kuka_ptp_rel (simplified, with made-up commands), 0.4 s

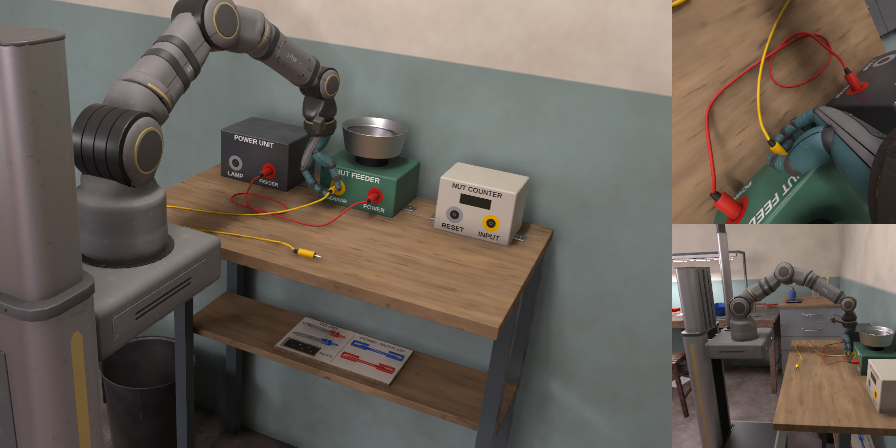R joints -4 50 -17 74 14 54 -108, 561 -106 844, 10 -64 -76, 0 77 -64, 18, tips 13 24 104, 18 54 105, 2 55 105. Torso joints 522. Base. Camera -721 -694 1381, 84 37 -40, 43 -90 7

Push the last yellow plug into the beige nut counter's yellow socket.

PTP_REL {A1 -0.49, A2 -0.96, A3 -0.11, A4 1.06, A5 -0.15, A6 -0.07, A7 0.26}
GRIP(19.9)
SET_thumb({thumb_x -1.0, thumb_y 0.0, thumb_z 0.7})
SET_index({index_x -0.1, index_y -1.3, index_z 0.2})
SET_middle({middle_x 0.2, middle_y -0.8, middle_z -0.2})
